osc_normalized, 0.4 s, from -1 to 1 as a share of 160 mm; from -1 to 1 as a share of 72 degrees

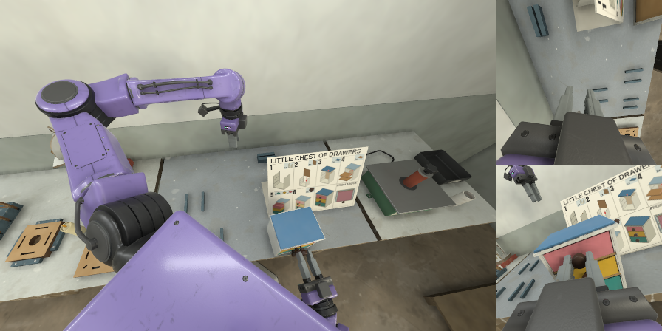R 280 -74 139, 69 72 0, 71 -68 -18, 24. L 439 320 325, 1 0 -100, -93 -37 -1, 24. Base. Camera 111 40 771, 48 32 -81, 55 -83 0

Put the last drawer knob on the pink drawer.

[0.024, 0.022, 0.002, 0.195, 0.203, 0.002, 0.61, 0.000, 0.000, 0.000, 0.000, 0.000, 0.000, 0.49, 0.000, 0.000, 0.000]
